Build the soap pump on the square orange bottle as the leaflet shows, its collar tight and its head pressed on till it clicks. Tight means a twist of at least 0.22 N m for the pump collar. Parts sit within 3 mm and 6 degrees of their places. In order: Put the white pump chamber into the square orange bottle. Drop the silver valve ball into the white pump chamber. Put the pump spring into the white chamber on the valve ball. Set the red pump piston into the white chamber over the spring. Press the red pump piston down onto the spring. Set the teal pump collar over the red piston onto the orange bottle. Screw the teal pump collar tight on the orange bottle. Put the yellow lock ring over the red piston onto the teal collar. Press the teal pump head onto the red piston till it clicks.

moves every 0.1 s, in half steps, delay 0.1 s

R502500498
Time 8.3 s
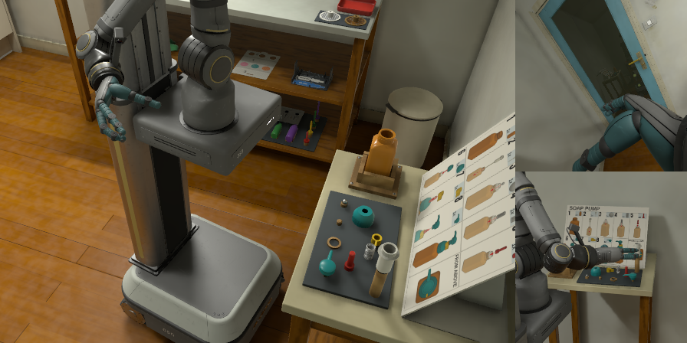C543 R449628424586523454452501412081t513490603i518589604m503590605e476574502

B495497500
B484490500
B471482500
B462476499
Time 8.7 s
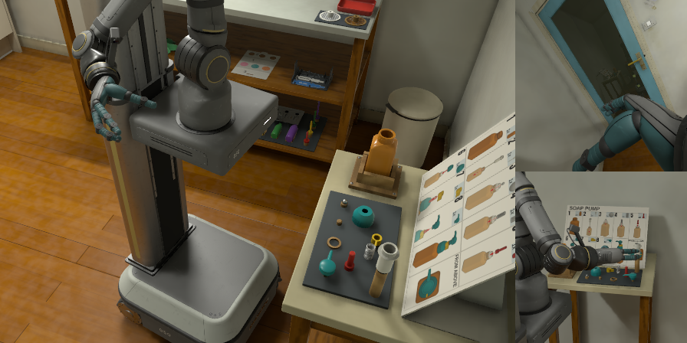C543 R443628424586523454452501412081t513490603i518589604m503590605e469574501

B460475499
B466479499
B479487500
hold
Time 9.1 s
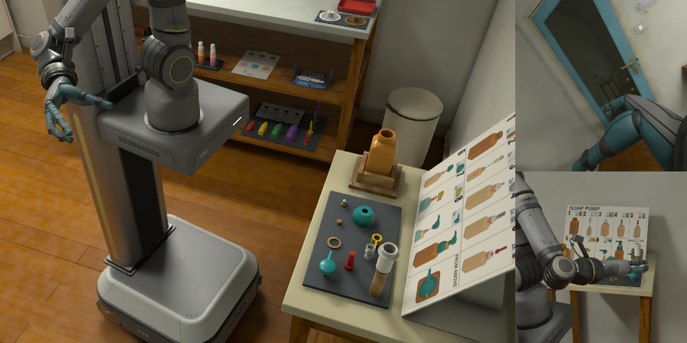C543 R425628423586523454452501412081t513490603i518589604m503590605e452574500

hold
hold
hold
hold
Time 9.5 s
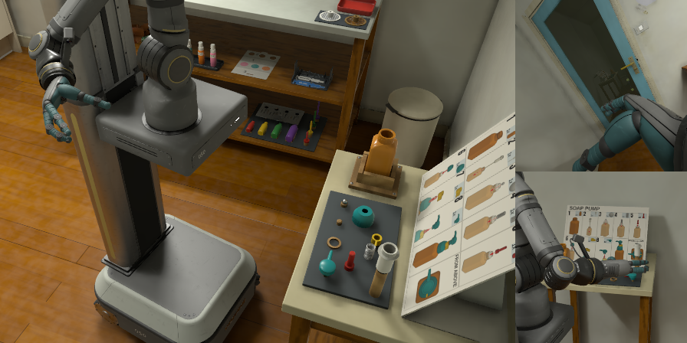C543 R426628423586523454452501412081t513490603i518589604m503590605e452574500

hold
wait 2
R501500496
R501502490502500498500
R501504482501498494500
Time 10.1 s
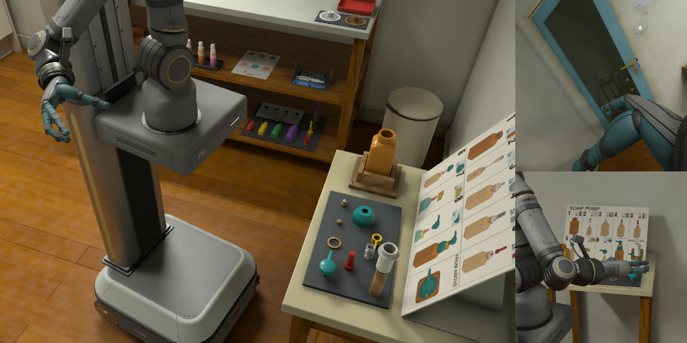C543 R426628422586523454452502412081t513490603i518589604m503590605e452574500

R502506471503498492500
R503510461505496489500
R506514453509496489500
R506520443510496486500
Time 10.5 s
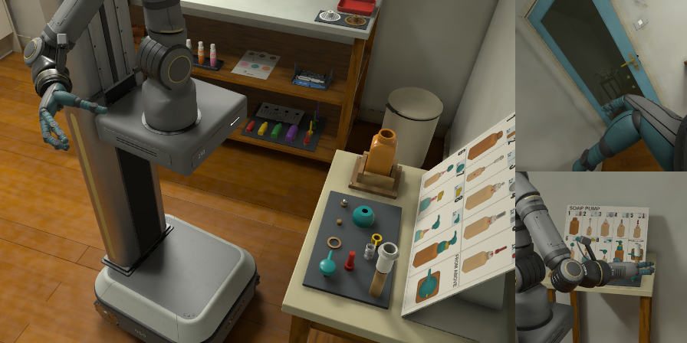C543 R426629417588519456454506411081t513490603i518589604m503590605e448573496

R513528434512494486500
R518536425514494488500e467508438
R529546417519492489500e477512424
R540554410521492493500e492516412
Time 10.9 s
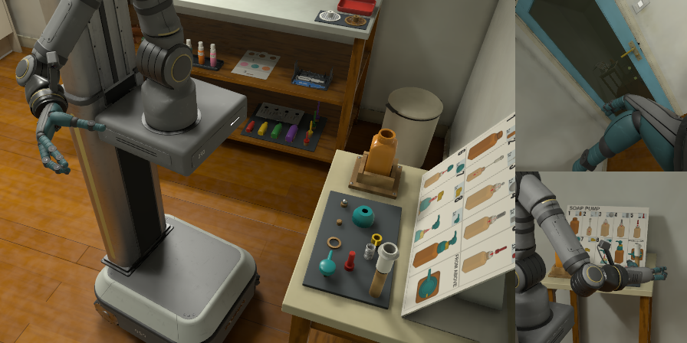C543 R428634406591516461458516410081t513490603i518589604m503590605e442574487

R553562402524492497500e509520402
R565566402525490503500e529526403
R579568402523488509500e547532405
R596568404522486513500e568538410
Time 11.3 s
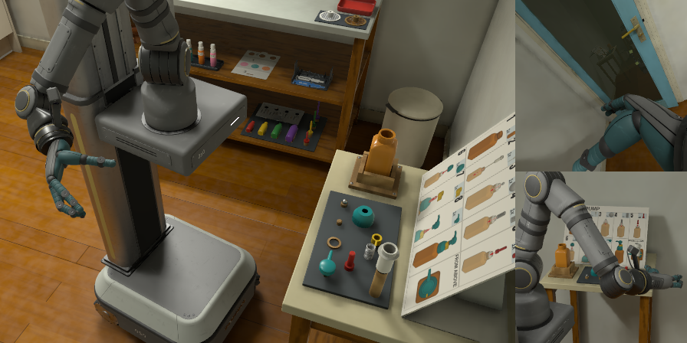C543 R437645391593520469464529411081t513490603i518589604m503590605e445578470

R610564408519484520500e588542419
R627558414513482524500e606546433
R643550422508480529500e620552451
R660538429502478530500e631556472
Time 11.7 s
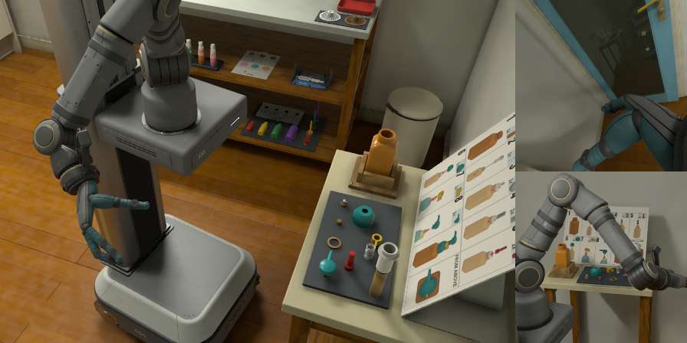C543 R456655376592534481469533411081t513490603i518589604m503590605e461586458

R674526442498474533500e636558493
R688514456492472531500e635560514
R698504473486470530500e630560533
R705496490482468527500e622560548
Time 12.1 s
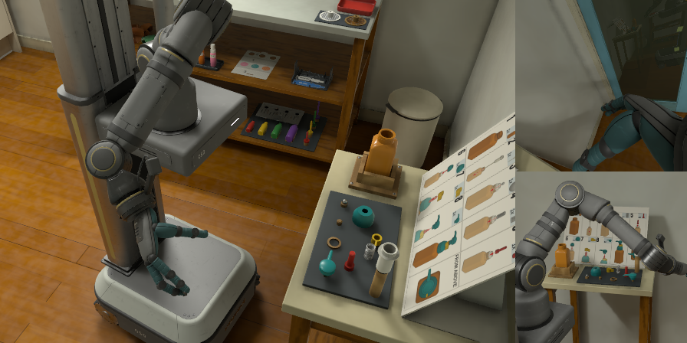C543 R485659368586550493478526406081t513490603i518589604m503590605e483596458

R707488506479466525500e609558560
R703484522479466521500e596556567
R695480536478468517500e581552572
R680480548480470513500e566546572
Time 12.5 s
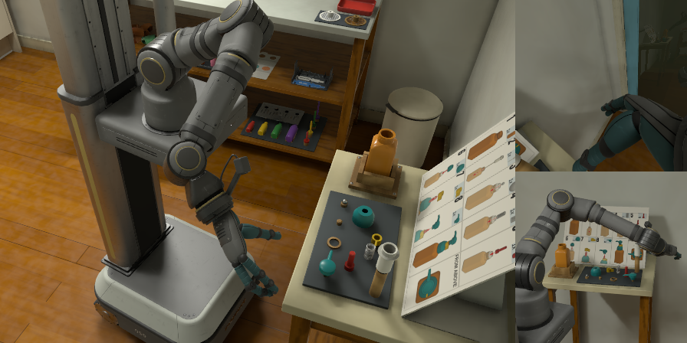C543 R518658371579561503494513401081t513490603i518589604m503590605e499605468

R659480553481472509500e554542567
R635482554483474506500e542536559
R608486548487478506500e531530548
R582488539490484503500e521522535
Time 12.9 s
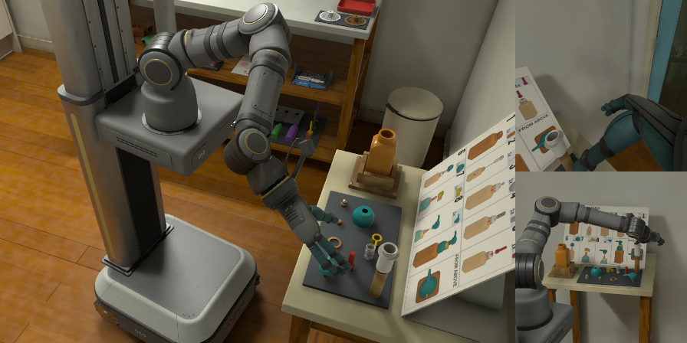C543 R542655380575566508509503400081t513490603i518589604m503590605e507611479

R552492525494490501500
hold
hold
hold
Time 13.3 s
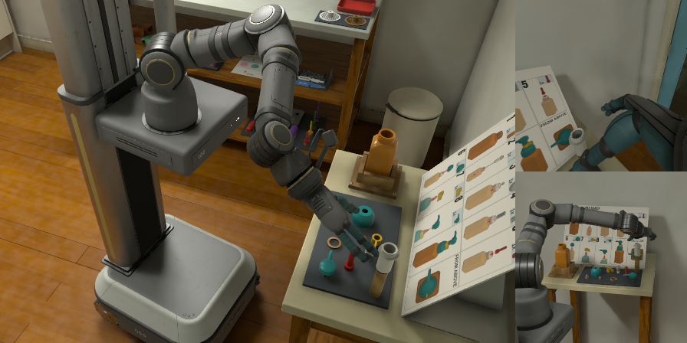C543 R549654383574566510513500401081t513490603i518589604m503590605e509613482

R500500500
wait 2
Rm500499500
Ri498500500m500487500
Ri497500500m500460488
Ri496500500m501454471
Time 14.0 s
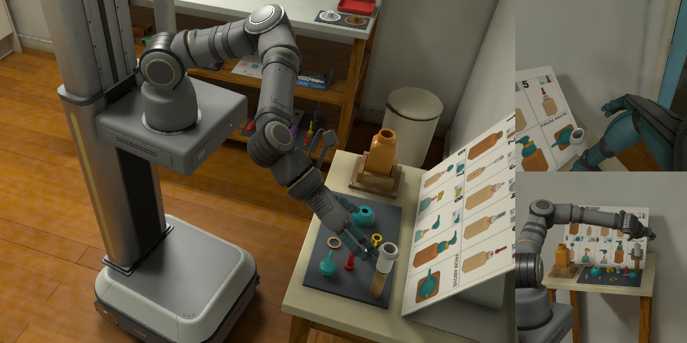C543 R549654383574566510513500401078t513490603i516589604m503571604e509613482

Ri497500500m502466461
Rm502485470
hold
Rm500499495
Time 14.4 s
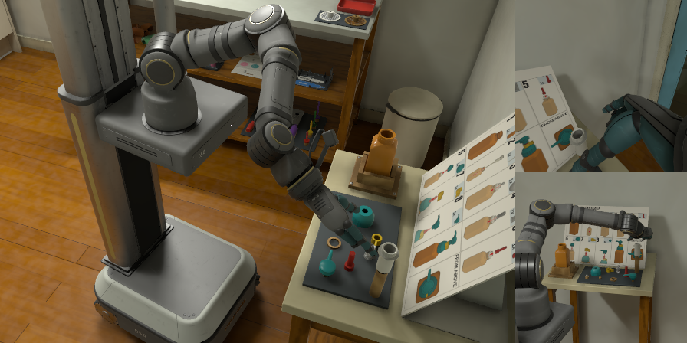C543 R549654383574566510513500401061t513489603i513589604m505537564e509613482

hold
R506506499t500505501i499495501m500500499
R520518497t500511501i499490501
R536528495t500513501i500488501
R543536492t500512500i500487500
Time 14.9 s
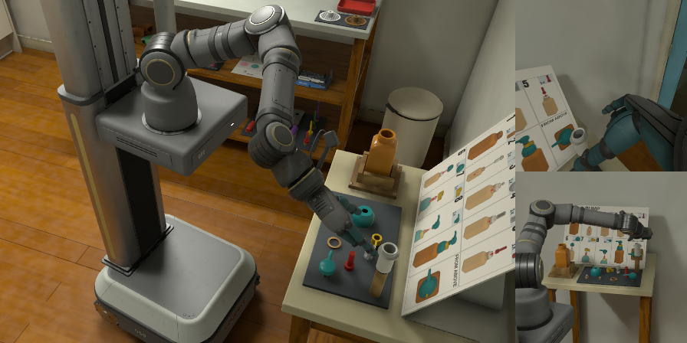C543 R550655383574566510513500401049t513497605i512581605m505537563e509614481

R546538494t500511500i500488500
R544536494t500504500i500497500
R538532499t500514499i501488499m500500499
R530526500t500501500i500498500m500499500
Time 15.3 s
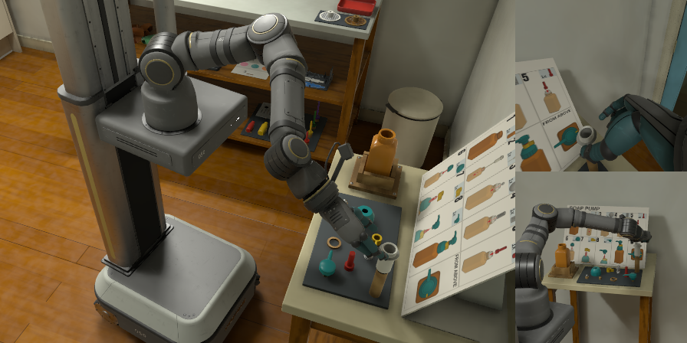C543 R558661382574566510513500401033t513508605i513570605m505537562e510618480

R520518501t500503500i500497500m500499500
Rt501512498i501487498m500500499
Rt502528493i503471492m500500498
Rt500503500i500498500m500501500
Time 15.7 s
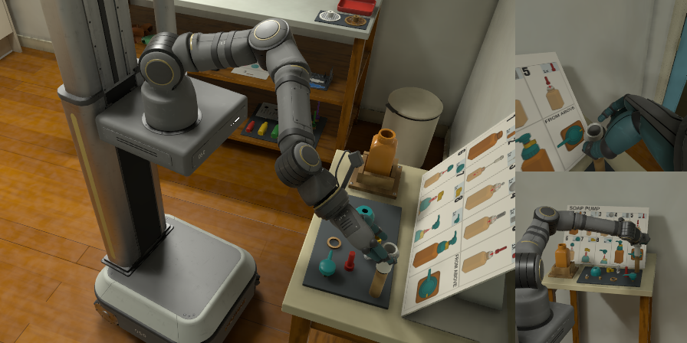C543 R561664382574566510513500401015t513519604i513557604m505536562e511619479

Rt499492501i499511501
Rt499491501i500512501
Rm500500501
Rt500504500i500497500
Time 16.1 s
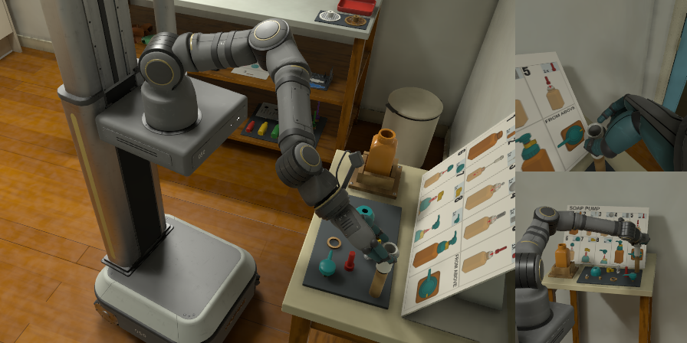C543 R561664382574566510513500401025t512514604i513565605m505537562e511619479

Rt500507500i500496500
Ri500495500
Rt500505500i500496500
Rt500504500i500496500
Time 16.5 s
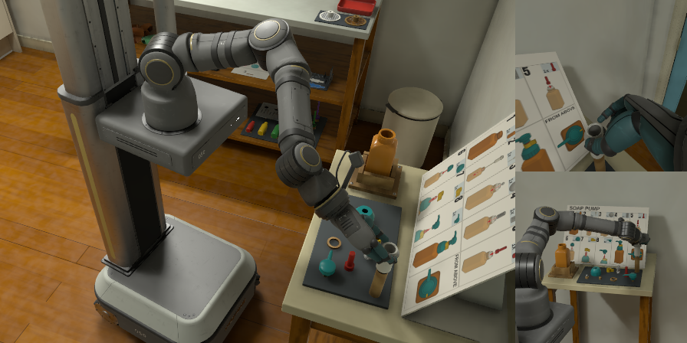C543 R561664382574566510513500401018t513519605i513562605m505537562e511619479

Rt500504500i500496500
Rt500504500i500496500
Rt500501500i500499500
Rt500505499i500495499m500500499
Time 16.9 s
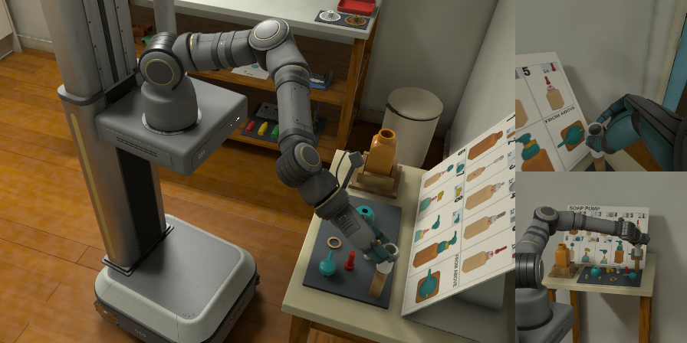C543 R561664382574566510513500401013t513522605i513559605m505537562e511619479

Rt501509497i501491498m500500497
Rt501510497i501490498
Rt501511497i502489497m500500497
Rm500500497
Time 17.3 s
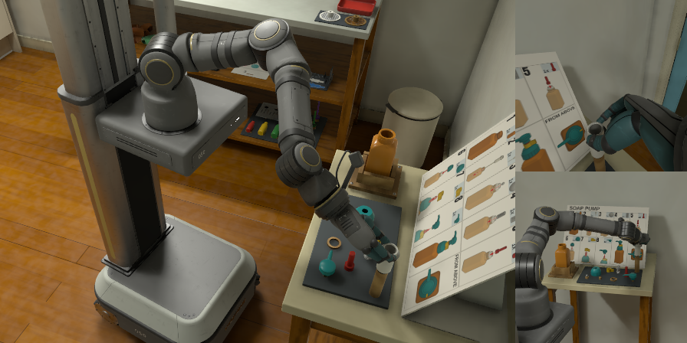C543 R561664382574566510513500401012t513523604i513558605m505537560e511619479

hold
Rm500500497
hold
hold
R500474500m500500498e501498504
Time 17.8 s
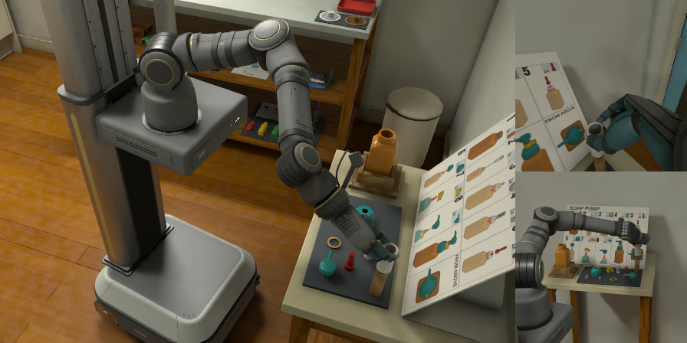C543 R561664382574566510513500401012t513523604i514557605m505537556e511619479

R500448500
R500422500
R500410500m500501498
R500406498
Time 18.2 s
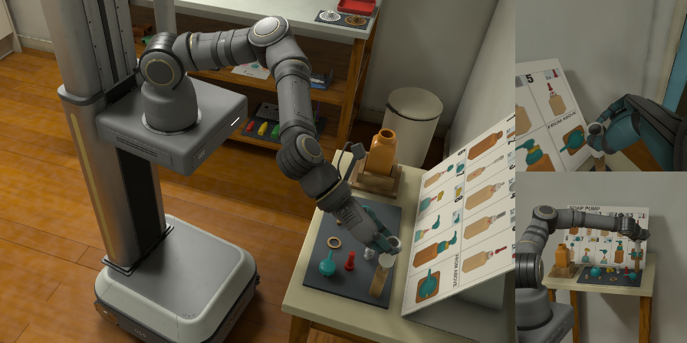C543 R561656382574566510513500401012t513523604i514557605m505537554e510616480

R500404500e486466504
R502402512e488468514
R504404530e490466528
R510410561e492464558
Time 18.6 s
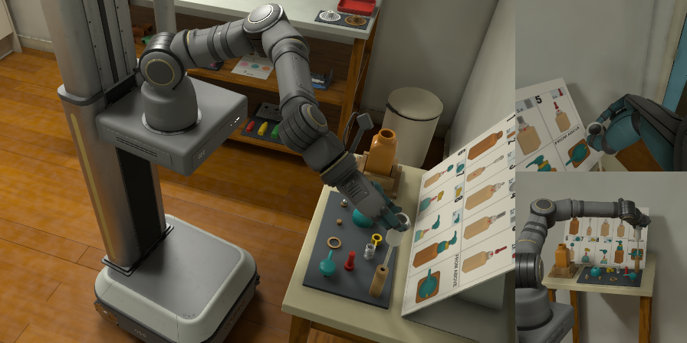C543 R561641383574566510513500401012t513523604i514557605m505538552e508610482

R517420591
R522434614
R524448628500500502500e484474615
R522458632e480486620
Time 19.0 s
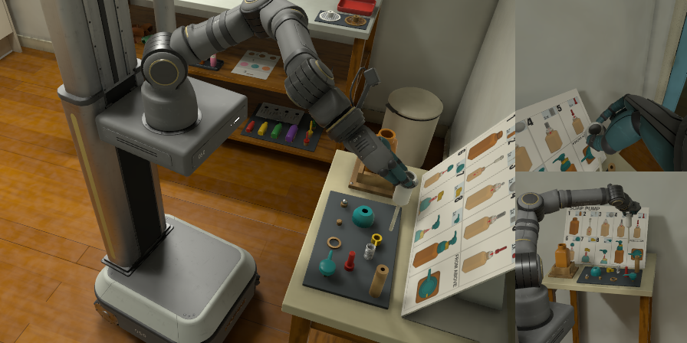C543 R564628398574566509513500401012t513523604i514557605m505538552e506604498

R525466636e476496618
R525472638e472504615
R525478638e467514612
R525484638e462522608
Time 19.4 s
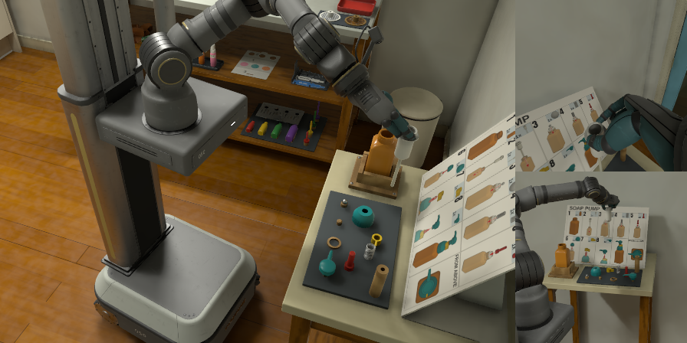C543 R568622420574567509512500401012t513523604i514557605m505538552e501604517

R525490638e460530603
R525496640e457538599
R525504638e456544591
R525516636e455550585
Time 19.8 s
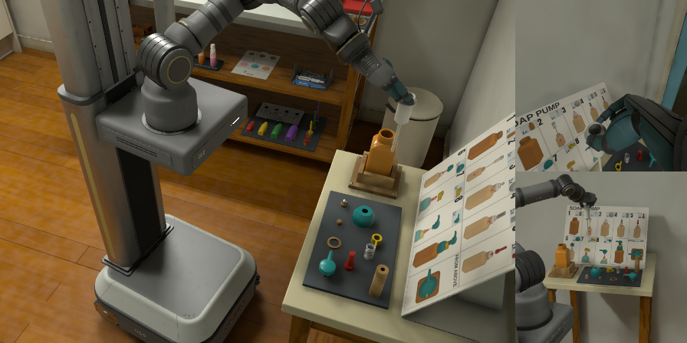C543 R572621444574567509512500401012t513523604i514557605m505538552e495610534

R524530628e454554577
R518550600e462552562
R512566569e472548544
R507578535
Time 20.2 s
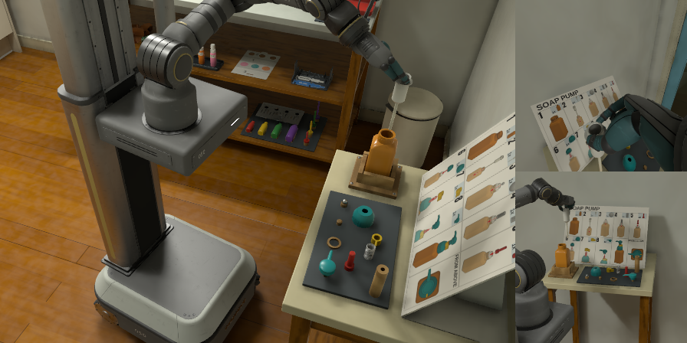C543 R576626464574567509512500401012t513523604i514557605m505538552e488619545

R504582514
R500582502
R499582496
R500574498e501530508
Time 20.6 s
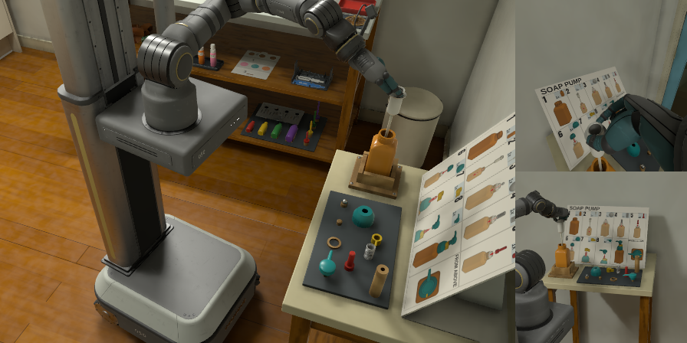C543 R577640467574567509513500401012t513523604i514557605m505538552e487623547

R500562498e503528506
R498540498e503522504
R497520496e500508502
Rt502511497i500490498
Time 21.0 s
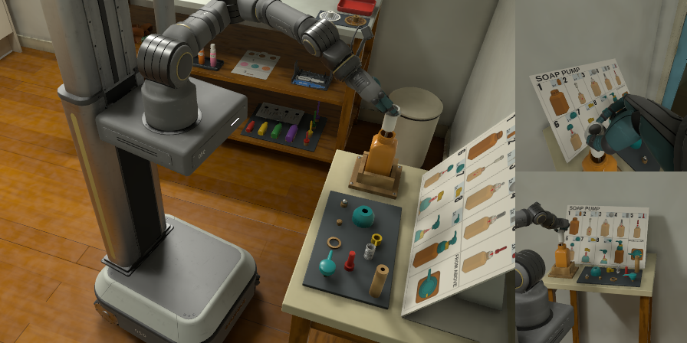C543 R577649467574567510513500401012t513523604i514557605m505538552e487627548

hold
hold
hold
hold
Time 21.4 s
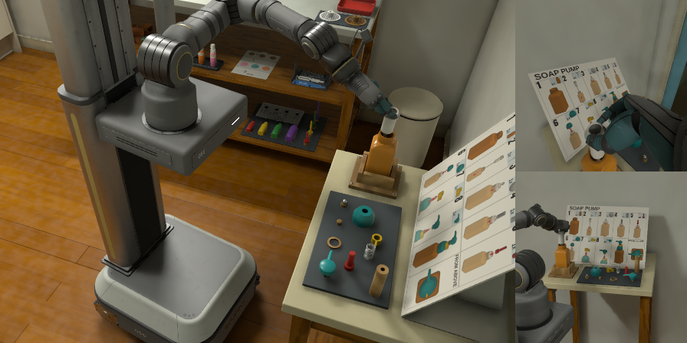C543 R576650467574567509513500401012t514523604i512558605m505538552e487627548

hold
R501498496
hold
hold
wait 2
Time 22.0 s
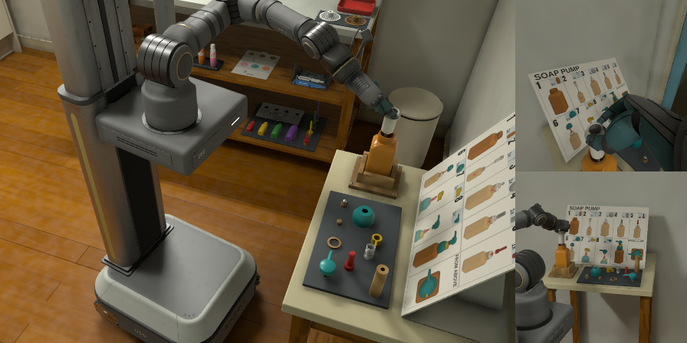C543 R577649467574567509513500401012t514523604i512558605m505538552e487627548

R500500498498500498500
R500502498t500511497i502489497
R500502498495500497500
R500502498
R500502498495500497500
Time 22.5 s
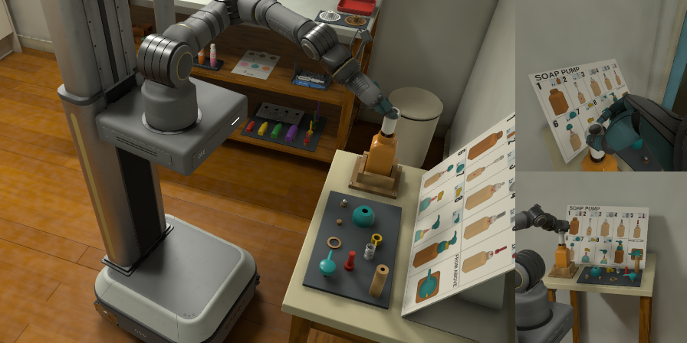C543 R577650467575566508513498401012t513523604i513557605m505538552e487628549

R500504498495500497500
R500504498495500497500
R500506498496500499500
R500512498
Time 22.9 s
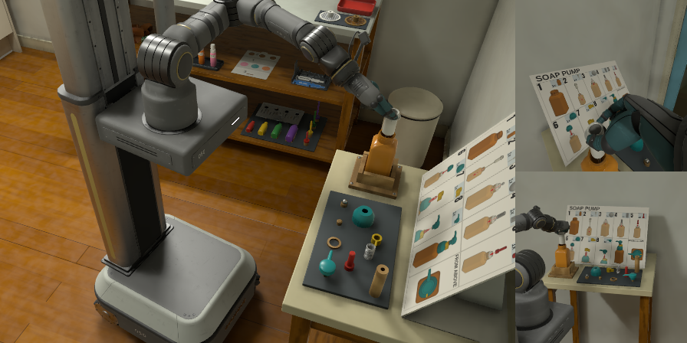C543 R577650467576565507513495401012t513523604i513557605m505538552e486629549

R500520498
R500530498
R500536498
R500542498
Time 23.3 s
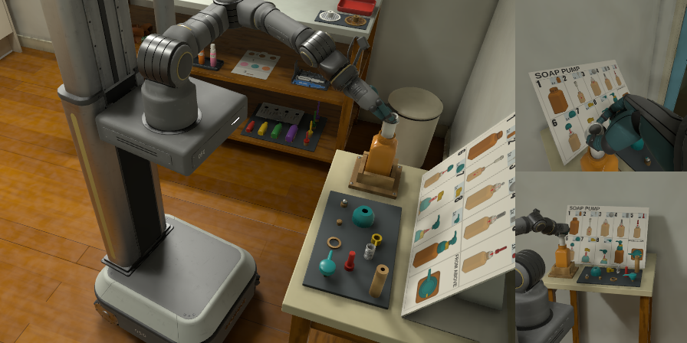C543 R577655467576565506513494401012t513523604i513557605m505538552e486631550

R500544498
R500542498
R500534498
R500522498
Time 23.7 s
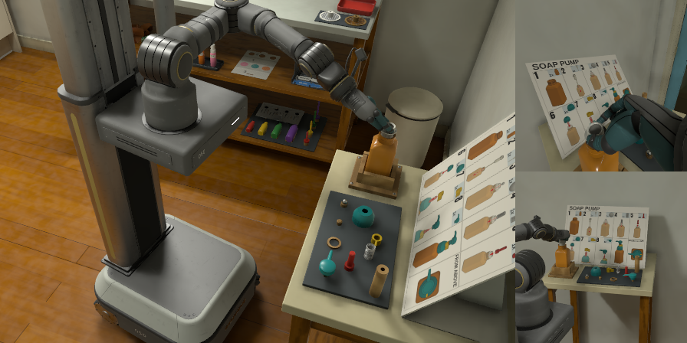C543 R577661467576565506513494401012t513523604i513557605m505538552e486634550

hold
Rt500511497
hold
hold
Rt500505499i501495499
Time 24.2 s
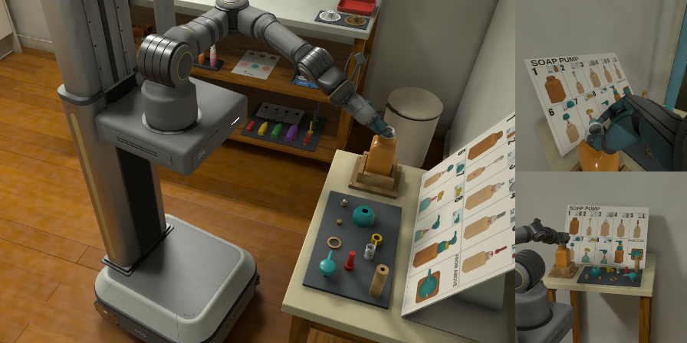C543 R577663467576565506513494401012t513523604i513557605m505538552e486635550

Rt501500500i500499500
Rt500499500i500501500
R497496496t500499500i500502500
R489482495t500498500i500502500e496500503
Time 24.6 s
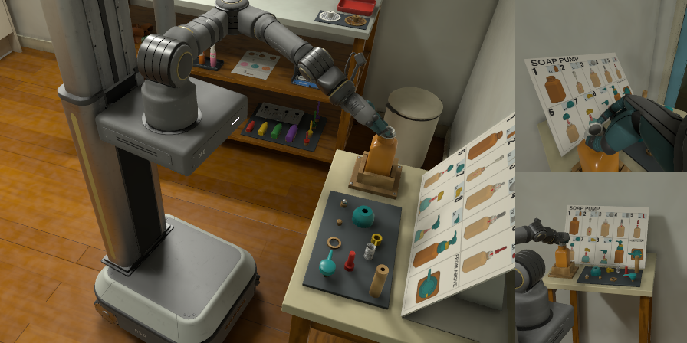C543 R577663467576565506513494401015t513522604i513559605m505538552e486635550

R475466493500502500500t500497500i500502500
R451460485501506504500t500491500i500508500m500499504
R431466471501512508500t500489500i500509500m500498506
R415490453503516510500m500499507
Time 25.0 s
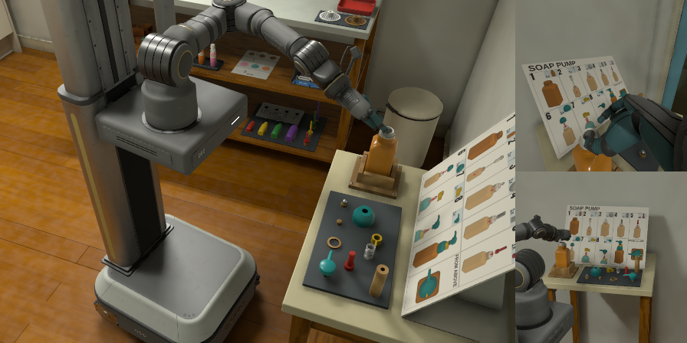C543 R570657465575566504510495401025t513514605i513566605m505537556e484632551

R407518442504520512500m500500505
R408544436504522514500m500500504e502502498
R414562433504524516500e513512492
R424576434504524516500e521522491
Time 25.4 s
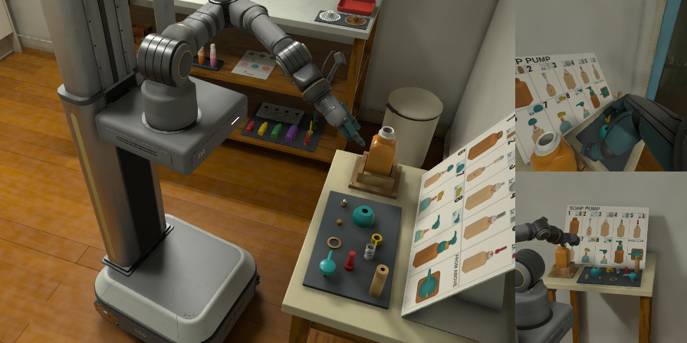C543 R556663455570571497499497400031t513510604i513569605m505536562e483632551

R434584434506524515500e533528479
R451594440506520513500
R469598448506516511500
R489586461503512508500
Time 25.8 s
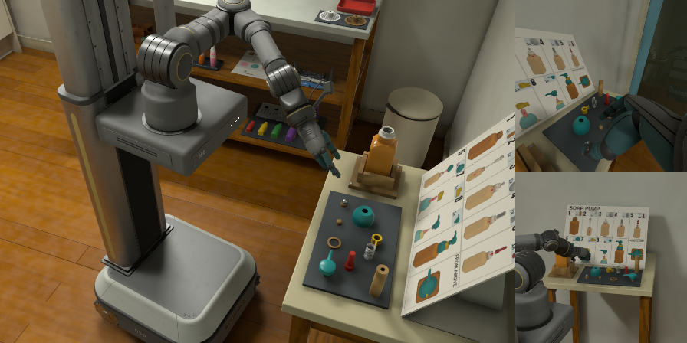C543 R546677445564576491487500401031t513509604i513569605m505536562e489637548

R500566474
R504540485
R503520494500500500500
hold
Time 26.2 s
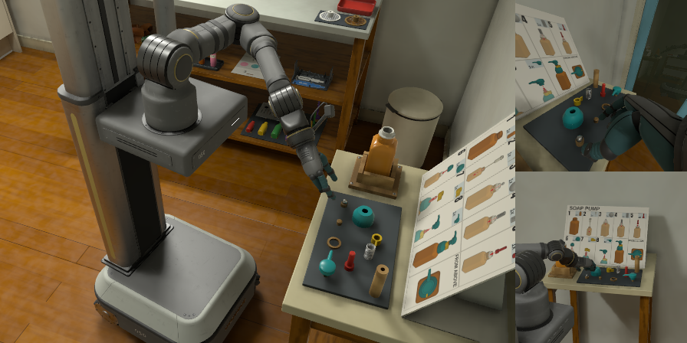C543 R547686442562578490484500401031t513509604i513569605m505536562e492640546

hold
hold
hold
R510508499t499506500i500494500
R520520497t499512500i500489500
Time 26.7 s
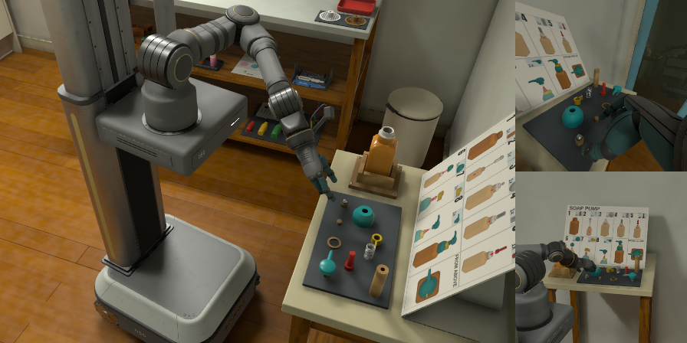C543 R547687442562577490484500401029t513510604i513568605m505536562e492641546

R528530496t500512500i500488500
R530534496t500502500i500498500
R526532496t501505499i501494499m500500499
R522528497t500503500i500496500m500501500
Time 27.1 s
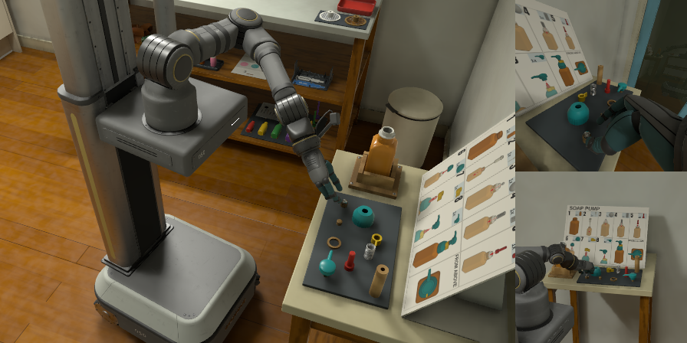C543 R551692442562578490484500401016t513520604i513559605m506536562e494643544

R518522496
R514516496t500501500i500498500m500500501
R508510497t501507498i501493498m500500499
R504506497t500501500i499500500m500500501
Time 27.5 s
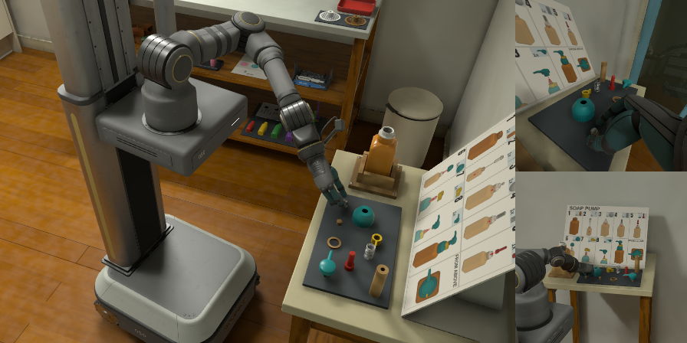C543 R554695442562578490484500401009t513524604i513553605m506537562e496644542

Ri500502500
hold
hold
hold
Rt500505500i500497500
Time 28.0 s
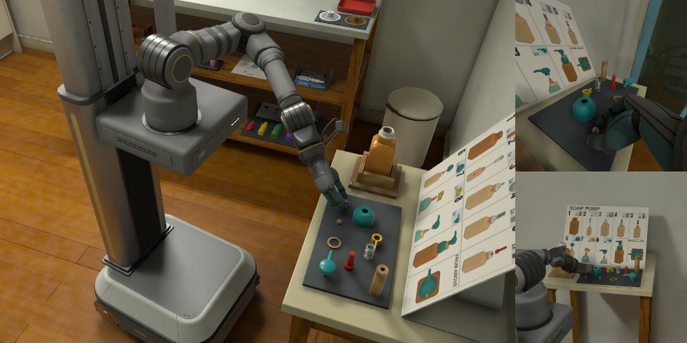C543 R554695441562578490484500401010t513524604i513555605m506537563e496644542

hold
Rt500505500
Rt500504500i500497500
Rt500504500i500497501
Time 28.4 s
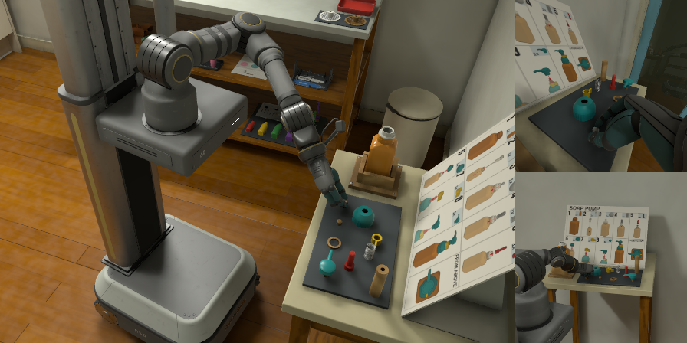C543 R554695441562578490484500401003t513529605i513552605m506537563e496644542

Rt499499500i500497501
Rt500502499i500499499m500500499
Rt500505498i500497498m500500498
Rm500500497
